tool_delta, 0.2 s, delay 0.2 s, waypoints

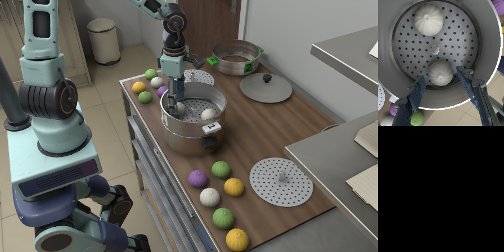R -47 640 837, 0 100 0, -26 0 -96, 68. Base. Camera 789, -1 67 75, 100 1 0

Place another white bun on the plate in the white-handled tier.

R484477425500499467500 B500499500
